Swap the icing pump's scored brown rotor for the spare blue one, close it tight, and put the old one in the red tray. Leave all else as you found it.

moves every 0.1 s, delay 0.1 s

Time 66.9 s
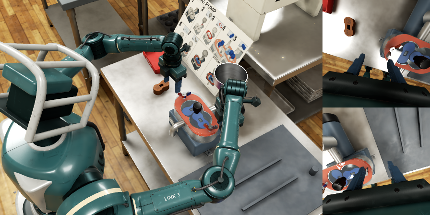C552 R557745415503600501538500407064e537703343 L511745470503600503561501420060e438709487

R504496462507495485500 L483503531512499486500
R504500460508495485500 L482508532512499486500
R504500460508495486500 L482511531512499486500
R503499460508494486500 L483519530512499486493
R503499460508494485500 L484529528512498486500e453509504
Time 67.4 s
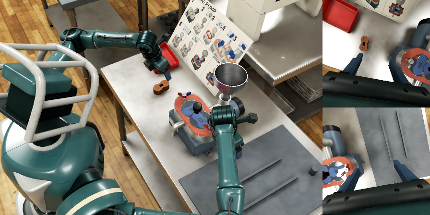C552 R559741395529594517546502411090e539705313 L502746486528593524563502422071e416711494

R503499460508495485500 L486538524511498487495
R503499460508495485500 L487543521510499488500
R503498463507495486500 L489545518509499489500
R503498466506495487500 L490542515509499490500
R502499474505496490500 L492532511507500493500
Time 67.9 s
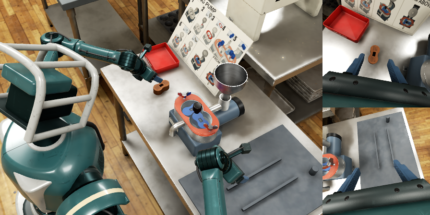C552 R561740374551580533555500416090e529707282 L494765499547578542565502424062e396717495

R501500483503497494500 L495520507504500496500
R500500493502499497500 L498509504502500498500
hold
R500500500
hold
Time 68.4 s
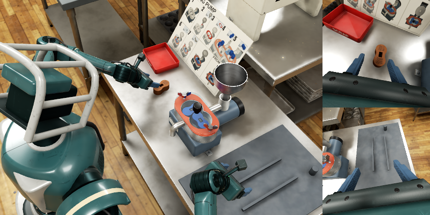C552 R561740366557572540558498419090e520706270 L492775503552571548565503424062e391721493

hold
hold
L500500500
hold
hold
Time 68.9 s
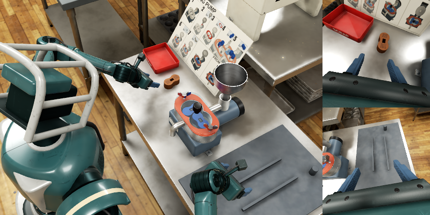C552 R561740366557572539558498419090e520706270 L492775503552571548565503424062e391720493

hold
L506500503500500499500
L514500507
L523499512500500498500
L529499515501501497500
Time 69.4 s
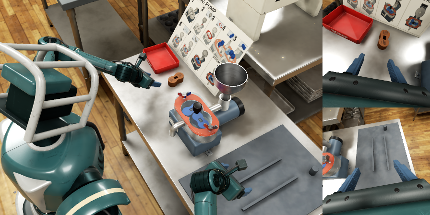C552 R561740366557572539558498419090e520706270 L495775504553570548565502424062e393721493

L532499517501501497500
L531500516501501497500
L526505513
L519510511500501498500
L512516507
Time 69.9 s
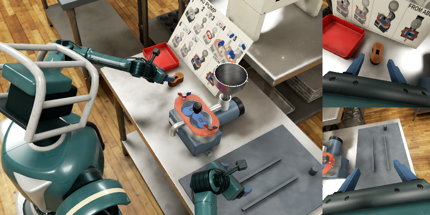C552 R561740366557572539558498419090e520706270 L510776512556567548564500424062e405725493

L506520504
L503522502
L502522502
L502519502
L502515502
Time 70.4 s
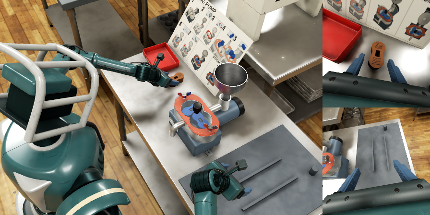C552 R561740366557572539558498419090e520706270 L514786514558567547564499423062e409729491

L502508501
L500503500
hold
L499500500500500500460
L500500500500500500460
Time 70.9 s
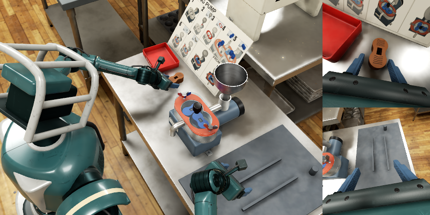C552 R561740366557572539558498419090e520706270 L514790515558567547564499423062e411731490

L500500500500500500460
L500500500500500500460
L500500501500500500460
L500500501500500500490
L500500500500500500490
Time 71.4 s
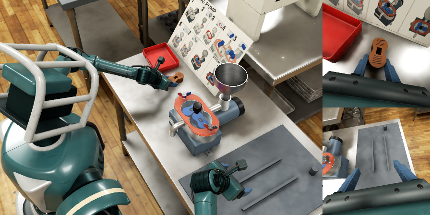C552 R561740366557572539558498419090e520706270 L514790515558567547564499423041e411731490

L500500500500500500490
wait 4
L500493500
L500484500500499500500
L500469501
L499458504
L494460517500499500500
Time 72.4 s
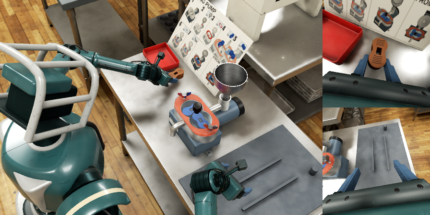C552 R561740366557572539558498419090e520706270 L514781515557567548564499424041e410729491

L488469532500497500500
L483484543500497500500
L481495548501497500500
L480501550501497500500
L481502550501497500500
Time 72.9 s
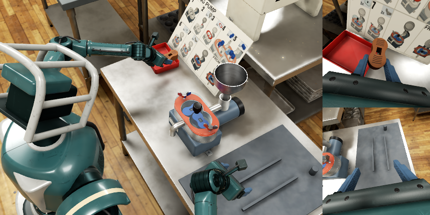C552 R561740366557572539558498419090e520706270 L507771534555567550568500426041e404721494

L482504544501497499500
L485509535500497500500
L491513521500498500500
L498514508
L500510500
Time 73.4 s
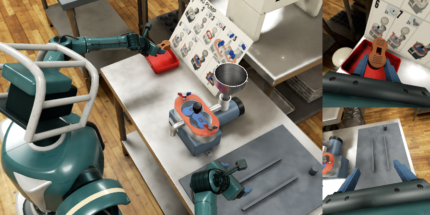C552 R561740366557572539558498419090e520706270 L500775552553567552571500429041e404721494

hold
hold
hold
L499505499
L498511498
L498518498
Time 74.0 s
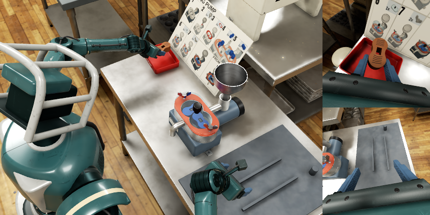C552 R561740366557572539558498419090e520706270 L500778552553567553571500429041e404722494

L499522499
L500520499e505505498
L500515499
L500509500
L500507500
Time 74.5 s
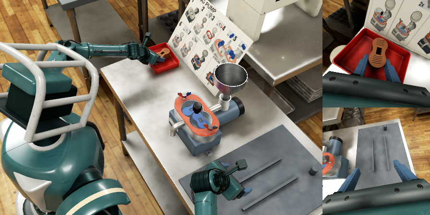C552 R561740366557572539558498419090e520706270 L499787552553567553571500429041e406725493

hold
L500501500
hold
hold
L500500500500500500516
hold
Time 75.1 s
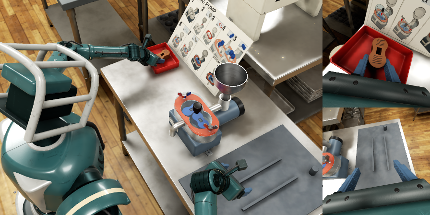C552 R561740366557572539558498419090e520706270 L499789552553567553571500429041e407726492

hold
hold
hold
hold
L499496499
L497489498
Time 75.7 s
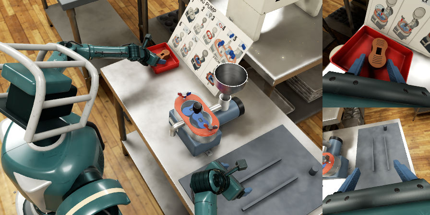C552 R561740366557572539558498419090e520706270 L499789552553567553571500429057e407726492

L496477495
L494464489500501500500
L494458478500503500533
L495462466499505501500
L497468457499506501500
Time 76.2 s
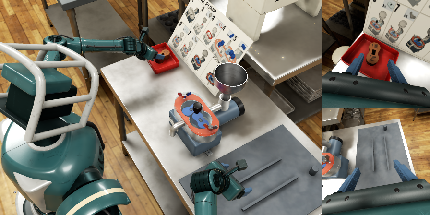C552 R561740366557572539558498419090e520706270 L497773545554567551569500428068e398720494

L498471451499507501500
L499473451499507501500
L500474452499508501500
L500479460499507501500
L499485472499504501500
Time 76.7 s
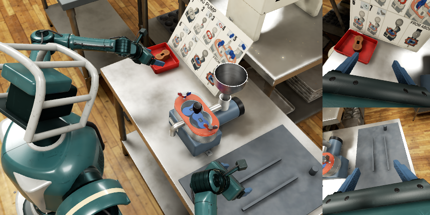C552 R561740366557572539558498419090e520706270 L496758520559568544559500419090e389714494

L500492484499502501500
L500497493
L500500499500501500500
L500500500
hold
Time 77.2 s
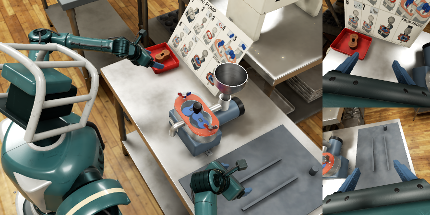C552 R561740366557572539558498419090e520706270 L495755515560569541557500418090e387712494

hold
hold
hold
hold
hold
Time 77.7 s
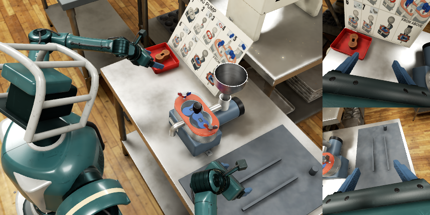C552 R561740366557572539558498419090e520706270 L495755515560569541557500418090e387712494

hold
hold
hold
hold
hold
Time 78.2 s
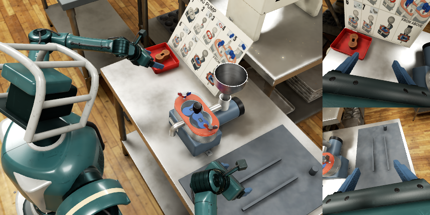C552 R561740366557572539558498419090e520706270 L495755515560569541557500418090e387712494

done
